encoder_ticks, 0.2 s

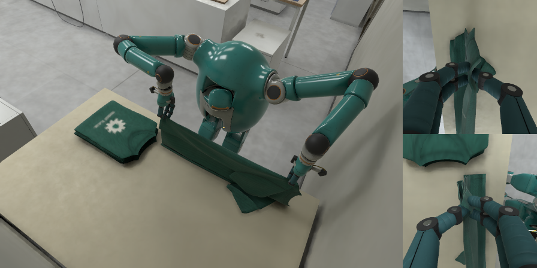R joints 95 60 -64 123 102 -95 -101, 358 -125 223, -1 0 -100, -100 -10 1, 0, tips 0 -8 144, 12 4 145, -12 5 146. L joints 36 130 -39 118 -58 67 15, 295 479 224, 0 -1 -100, 99 11 -1, 0, tips 0 10 146, 12 -7 146, -12 -7 146. Torso joints 473. Base. Camera 975 443 1098, -55 -33 -76, -60 80 9
3128,2731,1324,3449,3203,972,900,0,0,-8,144,12,4,145,-12,5,146,2454,3533,1600,3389,1389,2805,2221,0,0,10,146,12,-7,146,-12,-7,146,473,0,0,2048

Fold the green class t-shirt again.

3109,2716,1309,3422,3168,983,877,0,0,21,125,12,-18,132,-12,-19,132,2422,3480,1631,3367,1348,2810,2248,0,0,-24,124,12,17,133,-12,18,133,473,0,0,2048
